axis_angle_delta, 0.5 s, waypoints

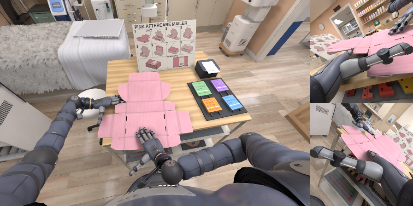R 290 1 846, 16 12 -98, 92 35 20, 96, tips 122 2 32, 27 145 94, 4 159 95, -18 150 91, -38 124 85. L 546 160 844, -10 -49 -87, -25 86 -45, 96, tips 122 -1 31, 24 -141 99, 4 -153 102, -18 -145 98, -39 -125 82. Base. Head -8 54. Camera 120 -11 1482, 58 -8 -81, -14 -99 0

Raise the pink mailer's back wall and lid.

right position: -0.1 -0.2 -1.2; rotation: -0.35 0.93 0.08 2.5; thumb: 0.0 -0.1 -0.1; index: 0.0 -0.9 0.9; middle: 0.1 -1.2 1.3; ring: 0.0 -1.1 1.3; little: 0.0 0.0 0.0
left position: 0.1 -0.1 0.0; rotation: -0.30 -0.62 -0.72 0.4; thumb: 0.0 0.0 0.0; index: 1.1 -0.3 -0.4; middle: 0.0 -0.1 0.0; ring: 0.0 0.0 0.0; little: 0.0 0.0 0.0
base: 0.0 0.0 0.0
